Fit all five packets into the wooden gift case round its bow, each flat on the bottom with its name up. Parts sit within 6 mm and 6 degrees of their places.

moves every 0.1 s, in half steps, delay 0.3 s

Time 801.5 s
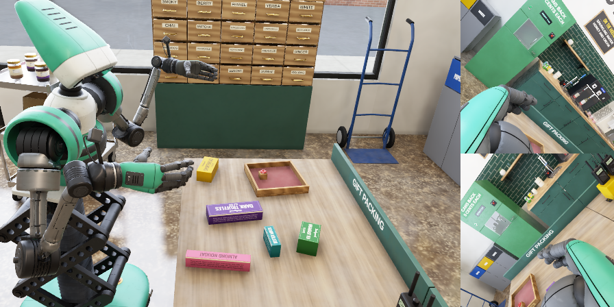C528 R470615464539510592591511460096t515488623i521606624m504606625r487607622l472604602e386681444 L479610632547506412412499453096t515512623i521394624m504394625r487393622l472396602e403683636

hold
R498494499e493492496 L498494499
R497480501e485476490 L497480501e490480505
R496464500e477456488 L496464500501500498500e483462508
R496452500499500497500e476444485 L496452500e483450508
R497442501e481438481 L497444501e488446511
R500450500e484442485 L499450502e487448509
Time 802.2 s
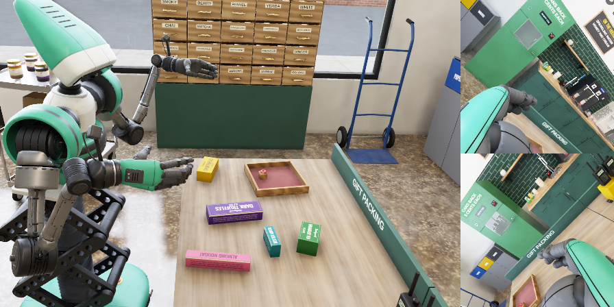C528 R469612464539510592591510460096t515488623i521606624m504606625r487607622l472604602e385679442 L479607632547506412412499453096t515512623i521394624m504394625r487393622l472396602e402681637

R502460501e484450492 L502460501e487454501
R500462500e484452495 L503462499e488456500
R500460500e487452494 L501460498e488456500
R501460498e487450494 L500460500e488456500
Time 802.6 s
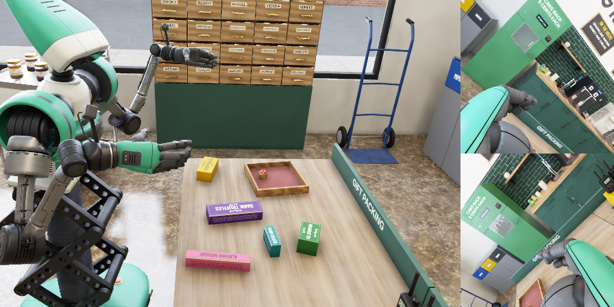C528 R469601464539510592591509461096t515488623i521606624m504606625r487607622l472604602e381667439 L478596632547506412412500453096t515512623i521394624m504394625r487393622l472396602e399670639

R503462499e487450494 L500462500e488456500
R503464499501500503500e485450493 L502462501e487456501
R502470501e482452495 L503470499e485458497
R502482501e481464500 L503482499e484470495
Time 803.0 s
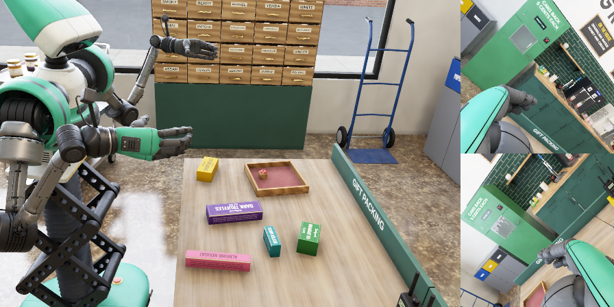C528 R469592464539510592591509461096t515488623i521606624m504606625r487607622l472604602e378656438 L478588632547505412412500453096t515512623i521394624m504394625r487393622l472396602e397660640

Re488484500 L502496501499500502500
R501502498 L502502501
hold
hold
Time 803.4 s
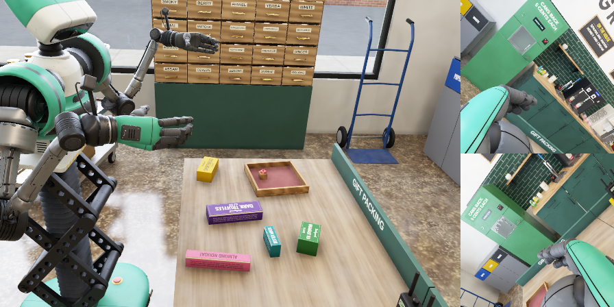C528 R469587464538510592591511461096t515488623i521606624m504606625r487607622l472604602e375646437 L479582632547506412412500453096t515512623i521394624m504394625r487393622l472396602e394652639

hold
B501498499
B503491495
B507481488
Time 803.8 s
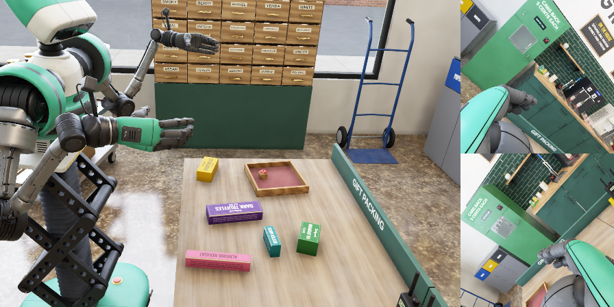C528 R470588464538510592591511461096t515488623i521606624m504606625r487607622l472604602e374646437 L479583632547506412412499453096t515512623i521394624m504394625r487393622l472396602e394652639

B511471481
B515461476
B517452471
B519445467
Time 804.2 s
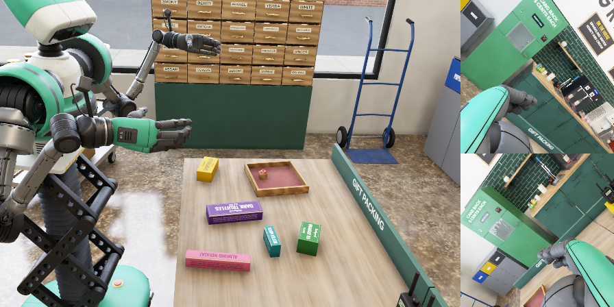C528 R469587455541510590590510458096t515488623i521606624m504606625r487607622l472604602e373646430 L484583622544505410410499456096t515512623i521394624m504394625r487393622l472396602e399652631

B521441463
B522438461
L499498497 B522436461
B522437461
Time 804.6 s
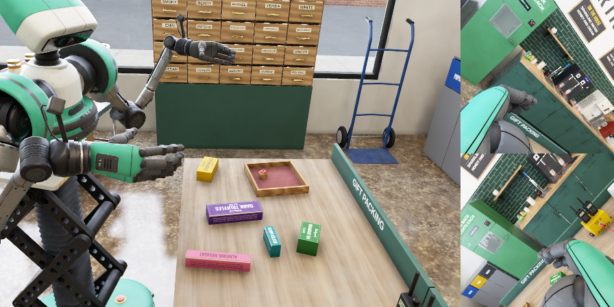C528 R468587426549510587586511451096t515488623i521606624m504606625r487607622l472604602e370646413 L496583592537505407407499463096t515512623i521394624m504394625r487393622l472396602e410652613

B522440463
B520444465
B518450469
B515458474
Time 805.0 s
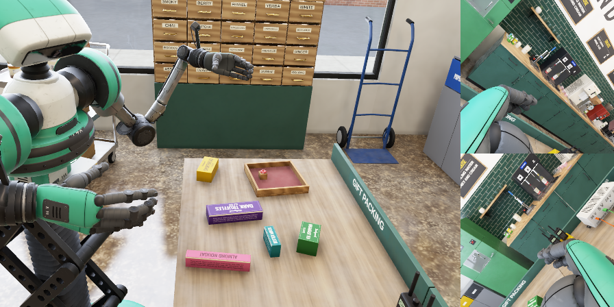C528 R461588387558510581580511441096t515488623i521606624m504606625r487607622l472604602e363646386 L509583548525506403403499474096t515512623i521394624m504394625r487393622l472396602e426652580

B512467480
B508477486
B505488492
hold
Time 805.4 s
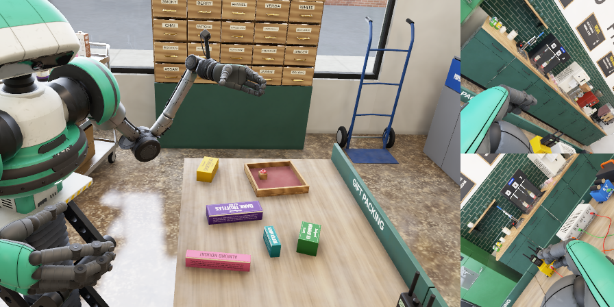C528 R453588359565510575575511434096t515488623i521606624m504606625r487607622l472604602e355646366 L515582515517506402401499483096t515512623i521394624m504394625r487393622l472396602e435652553

hold
hold
hold
hold
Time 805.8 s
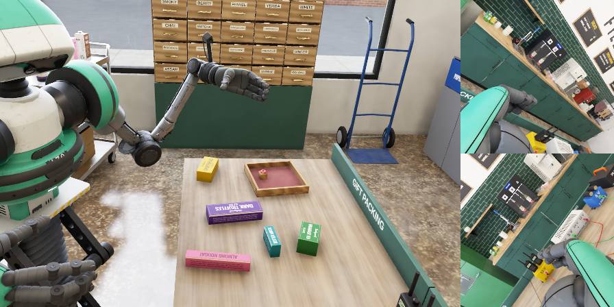C528 R451588353567510574573511433096t515488623i521606624m504606625r487607622l472604602e352646359 L515582508515506401401499485096t515512623i521394624m504394625r487393622l472396602e438652544

hold
Li499500500m500507500r500502500
Li497500500m500533494r500520501l501508504
Li495500500m501556473r501552487l503537506
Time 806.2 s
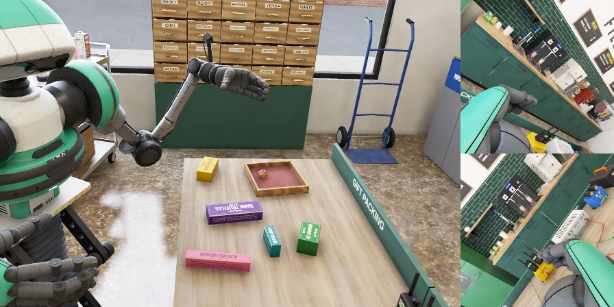C528 R451588353567510574573511433096t515488623i521606624m504606625r487607622l472604602e352646360 L515582508515506401401499485096t515512623i521394624m504394625r487393622l472396602e438652544

Li495500500m502552456r502563458l507561486
Lm502530459r502544447l507556457
Lm501509477r502516459l505529452
Lm501502492r501502485l501504470
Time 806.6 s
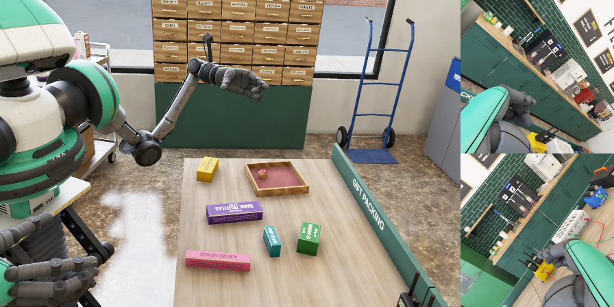C528 R451587354567510574573511433096t515488623i521606624m504606625r487607622l472604602e352646360 L516583509515505401401499485080t515512623i517395624m505439611r488430618l473418609e438652544

Lm500501495r500500498l500499492
Lm500500496r500500498l500500498
Lr500499497l500500498
Ll500500498
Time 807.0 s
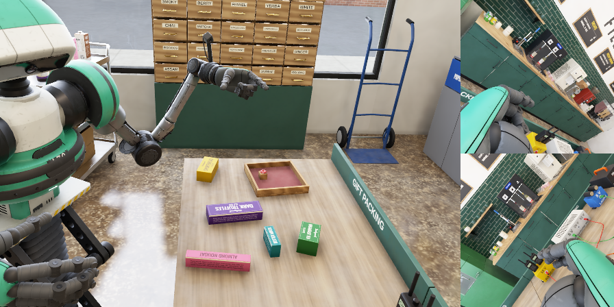C528 R451587354567510574573511433096t515488623i521606624m504606625r487607622l472604602e352646360 L515583509515506401401499485072t515512623i515395624m506456578r490460570l479461561e438652544

Lr500500498
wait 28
L500520500504502498500t500498501i500506502
L502540501508504495500t500493502i500513502
L504552500514508490500t500488501i500516501
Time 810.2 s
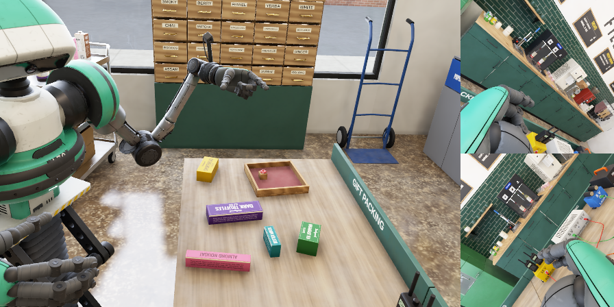C528 R451587354567510574573511433096t515488623i521606624m504606625r487607622l472604602e352646360 L515583509515506401401499485072t515512623i515395624m506456575r490460566l479461559e438652544

L504554500521512485500t500487501
L504550500528514482500t500490500i500502500
L503542499529514481500i500501500
L503536499528516482500
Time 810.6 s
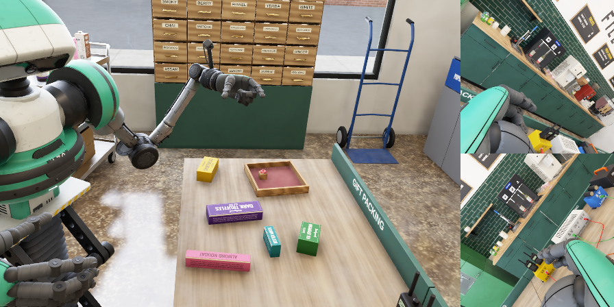C528 R451587354567510574573511433096t515488623i521606624m504606625r487607622l472604602e352646360 L516591509511512401401505489057t515505625i515409626m506456575r490460566l479461559e434654543

L504536498528516482500t500499498
L504536498529514481500t500498500i500508500m500500499r500500499
L503536499529514481500t500500499i499500500
L501536498528514482500t500499500i500499500
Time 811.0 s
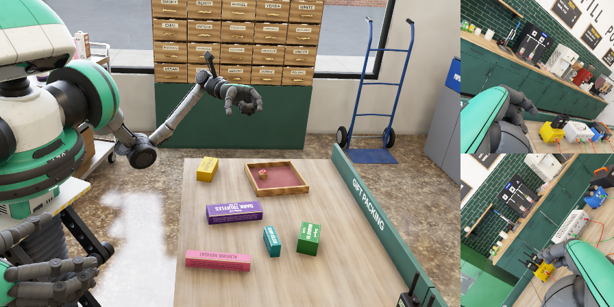C528 R451587354567510574573511433096t515488623i521606624m504606625r487607622l472604602e352646360 L516600509505529404402519501047t515496625i515411625m506456575r490460566l479461559e434654544

L501536498526514481500
L501536498528516482500m500500501
L501536498528516482500
L502536497529514481500
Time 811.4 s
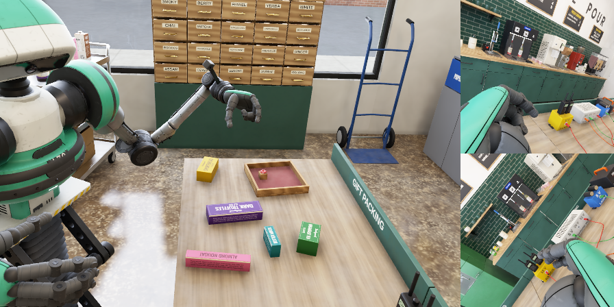C528 R451587354567510574573511433096t515488623i521606624m504606625r487607622l472604602e352646360 L517609509500547412406531516045t515495624i515413626m506456574r490460566l479461559e434652546

L502538497529514481500
L501538498528514482500
L501536498526514481500
L499536497526514481500
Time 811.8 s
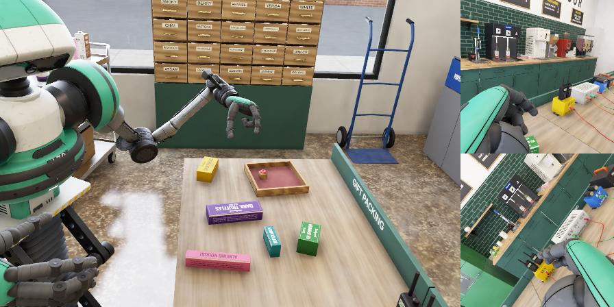C528 R451587354567510574573511433096t515488623i521606624m504606625r487607622l472604602e352646360 L517617509499564423414539534045t515494625i515412625m506456575r490460566l479461559e434651548

L499536497528514482500
L499536497529516481500
L500538496529516481500
L500538496528514482500
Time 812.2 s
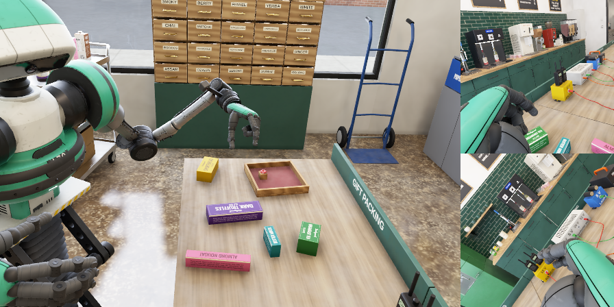C528 R451587354567510574573511433096t515488623i521606624m504606625r487607622l472604602e352646360 L517626509502578438424542550045t515494625i515412625m506456575r490460566l479461559e434650550

L500538496526514481500
L499542497526514481500
L499548497528516482500
L499550497529516481500
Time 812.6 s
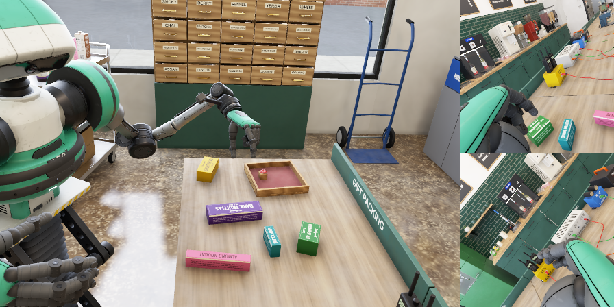C528 R451587354567510574573511433096t515488623i521606624m504606625r487607622l472604602e352646360 L518634508508589455437539567045t515494625i515412625m506456575r490460566l479461559e433649552

L498548496529514481500
L496546495526514481500
L495544497526514481500
L495542497528514482500
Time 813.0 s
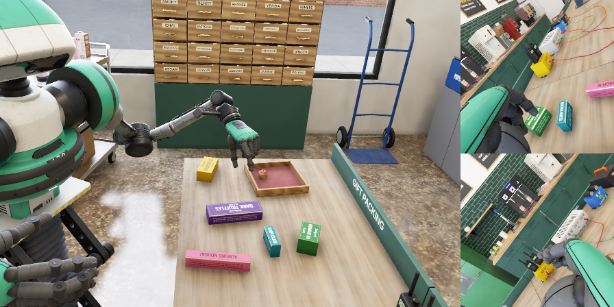C528 R451587354567510574573511433096t515488623i521606624m504606625r487607622l472604602e352646360 L518645508517595472450533581045t515494625i515412625m506456575r490460566l479461559e430649554

L495540497529516481500e482504502
L492540497526516481500
L491540496526514481500
L491544496528514482500
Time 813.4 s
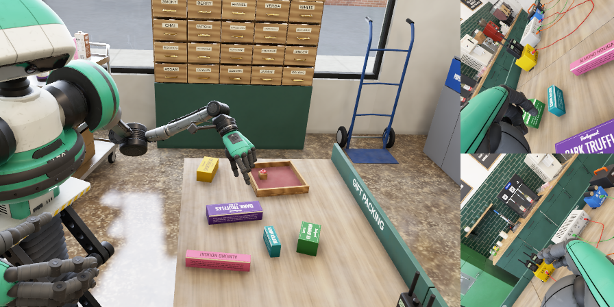C528 R451587354567510574573511433096t515488623i521606624m504606625r487607622l472604602e352646360 L518654508528595489463521590045t515494625i515412625m506456575r490460566l479461559e426649555

L488548497525514483500
L488546500518510488500
L490538501509504494500
L494522498504502498500
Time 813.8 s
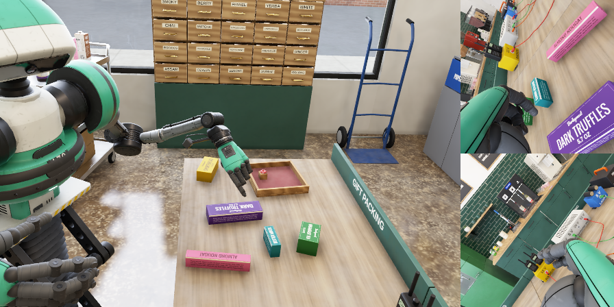C528 R451587354567510574573511433096t515488623i521606624m504606625r487607622l472604602e352646360 L516665508543590506477505597045t515494625i515412625m506456575r490460566l479461559e419650556

hold
L500500500
hold
hold
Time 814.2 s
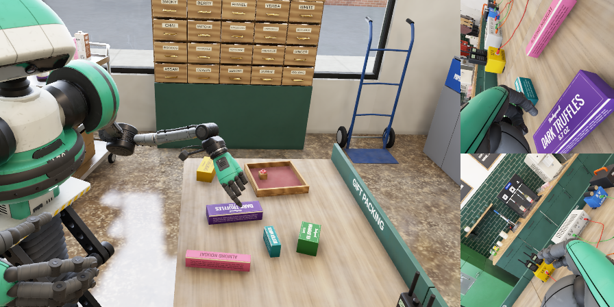C528 R451587354567510574573511433096t515488623i521606624m504606625r487607622l472604602e352646360 L515671508547588510481500598045t515494625i515412625m506456575r490460566l479461559e416650556

hold
hold
L501498503
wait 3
L493506486
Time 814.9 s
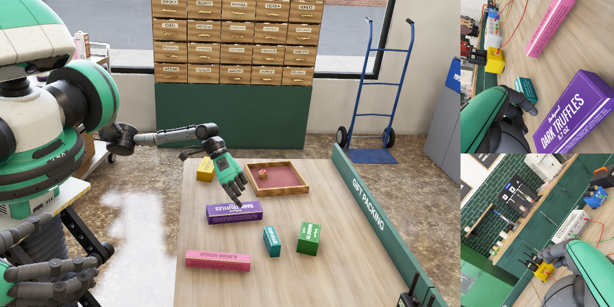C528 R451587354567510574573511433096t515488623i521606624m504606625r487607622l472604602e352646360 L515671509547588510481500598045t515494625i515412625m506456575r490460566l479461559e416650556

L487516472500498500500
L490526479
L495534490t500499500i500503500
L498534499t500498500m500500499
L500528500t500492500i500509500m500500498r500500499l500499499
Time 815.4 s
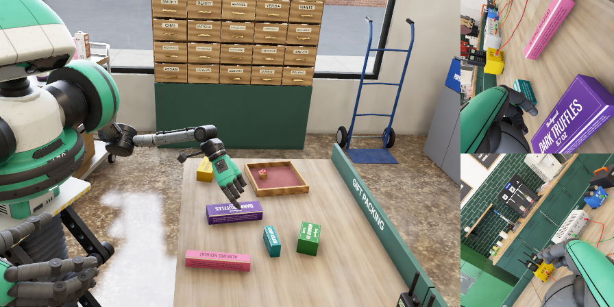C528 R451587354567510574573511433096t515488623i521606624m504606625r487607622l472604602e352646360 L514673506547588510480500598045t515494625i515412625m506456575r490460566l479461559e415651556

Lt500501500i500501500m500500499r500500501l500499500
L500504500t500495500i500506500r500500499
Lt500502500i500496500m500500501r500500501l500500501
Lt500497500i500505500
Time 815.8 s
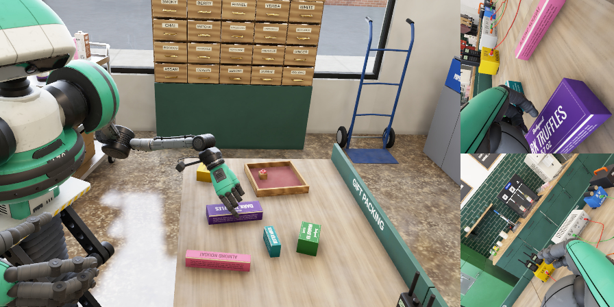C528 R451587354567510574573511433096t515488623i521606624m504606625r487607622l472604602e352646360 L513679505547588510480500598041t515492625i515416625m506456574r490460565l479461559e413652555

Lt500497500i500505500
Li500505500
Lt500501500i500501500
Lt500494499i500506499m500500499r500500499l501500499
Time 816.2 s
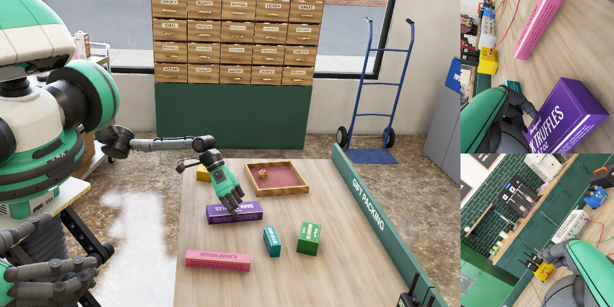C528 R451587354567510574573511433096t515488623i521606624m504606625r487607622l472604602e352646360 L513680505547588510480500598037t515490625i515419626m506456574r490460566l478461560e413652554

Lt501487498i501513498m500500497r500500497l501500497
Lt501481498i502517497
Lm500500497r500500497
L500488500t501481498i502518497m500500497r500500497l500500498
L502468501m500500497l500500498e506500499
L507450507498492499500m500500497r500500497l500500498e513500499
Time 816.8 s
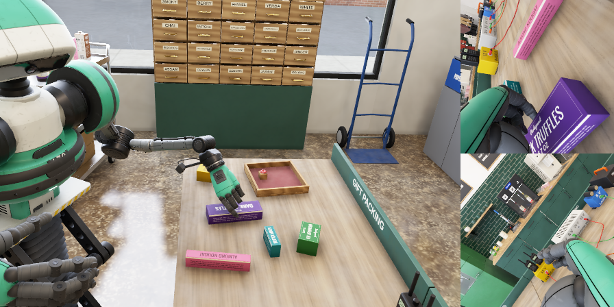C528 R451587354567510574573511433096t515488623i521606624m504606625r487607622l472604602e352646360 L513680505547588510480500598034t515488624i515422625m506456571r490460564l479460557e413652554

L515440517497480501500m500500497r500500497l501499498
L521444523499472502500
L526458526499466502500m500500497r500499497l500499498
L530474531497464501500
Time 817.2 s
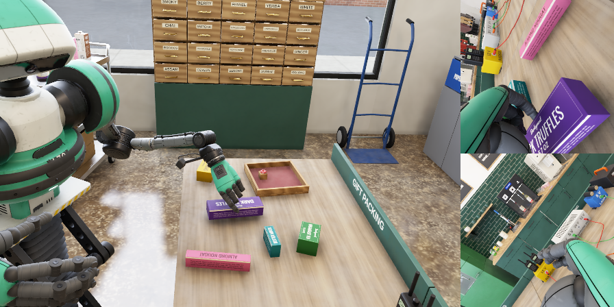C528 R451587354567510574573511433096t515488623i521606624m504606625r487607622l472604602e352646360 L514673506547588511476500597033t515487624i516422625m506456568r490460560l479460555e415652554

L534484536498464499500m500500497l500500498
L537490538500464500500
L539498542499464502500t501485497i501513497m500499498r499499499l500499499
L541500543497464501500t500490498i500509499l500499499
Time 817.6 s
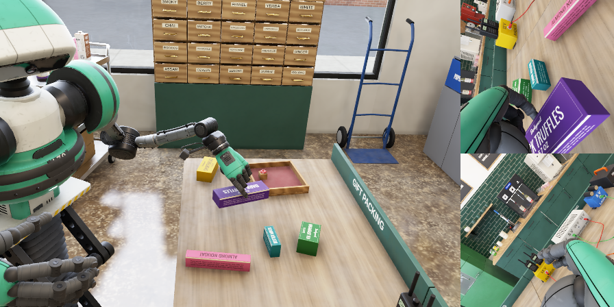C528 R451587354567510574573511433096t515488623i521606624m504606625r487607622l472604602e352646360 L519666511542588520456501590033t515487624i516422625m506456565r490459558l479459553e419652553

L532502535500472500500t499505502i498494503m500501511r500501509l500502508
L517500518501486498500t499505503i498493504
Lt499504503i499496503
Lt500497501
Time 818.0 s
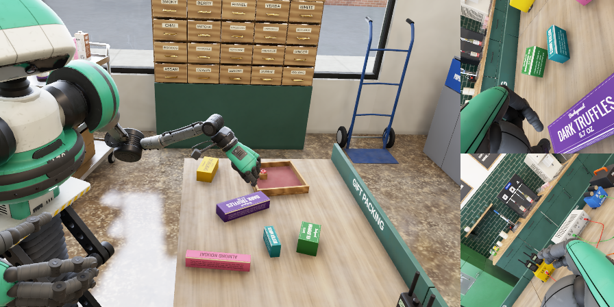C528 R451587354567510574573511433096t515488623i521606624m504606625r487607622l472604602e352646360 L527664520535589529434502575001t516466621i517443622m506455563r490459557l478459551e424653551

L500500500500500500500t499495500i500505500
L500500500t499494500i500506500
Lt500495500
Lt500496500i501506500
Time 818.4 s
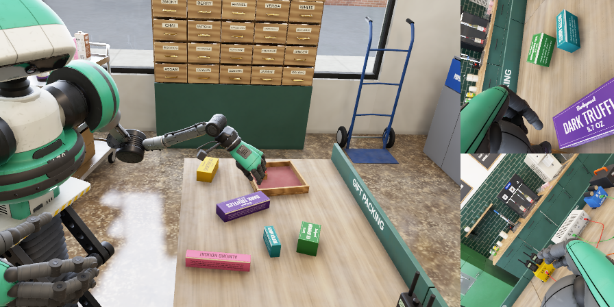C528 R451587354567510574573511433096t515488623i521606624m504606625r487607622l472604602e352646360 L529665523534589531429502570007t515469624i516438626m506457574r490460566l478461559e425653550

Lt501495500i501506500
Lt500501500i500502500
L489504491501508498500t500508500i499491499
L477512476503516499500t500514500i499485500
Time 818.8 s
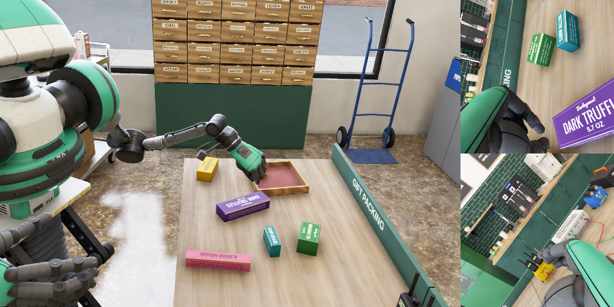C528 R451587354567510574573511433096t515488623i521606624m504606625r487607622l472604602e352646360 L529665523533589531429502570000t515463624i516444626m506457574r490460566l478461560e425653550

L467518467504526498500t500518500i499479500
L462522463506532499500t500519500i499479500
L469524470504528498500t500519500i500480499
L480526480503520499500t500515500i500485499
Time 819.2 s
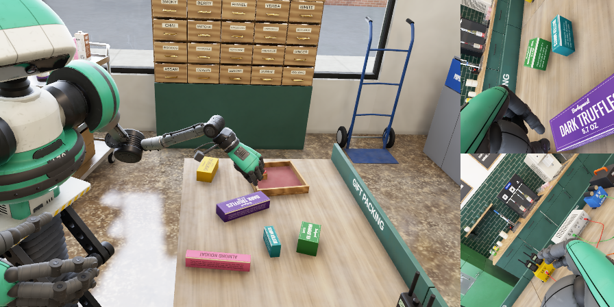C528 R451587354567510574573511433096t515488623i521606624m504606625r487607622l472604602e352646360 L527666521536588530433502574005t515468624i516441626m506457574r490460566l478461560e423653551

L490518489
L498508496
hold
hold
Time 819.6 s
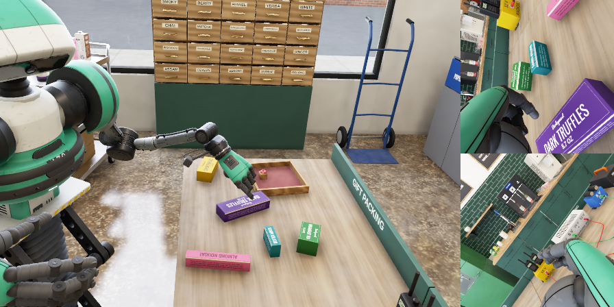C528 R451587354567510574573511433096t515488623i521606624m504606625r487607622l472604602e352646360 L521671514542587525449500586039t515490625i515416625m506457574r490460566l478461560e417653553

hold
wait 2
L500512500
L500524500498502499500
L500528500
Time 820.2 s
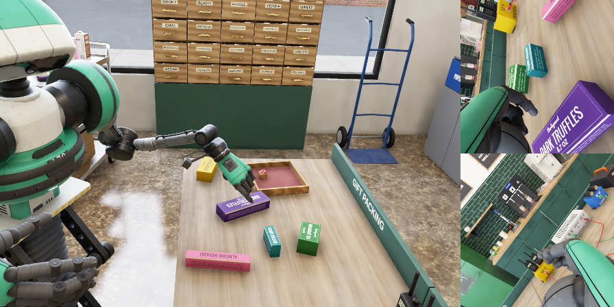C528 R451587354567510574573511433096t515488623i521606624m504606625r487607622l472604602e352646360 L521672514542587525449500586045t515495625i515412625m506457574r490460566l478461560e417653553

L499526502t500498500i500503500
L500522500i500504500
L500518500t500492500i500509500m500500498r500499498l501499498
L500510500t500499500i500502500m500499500r499500500l501500500
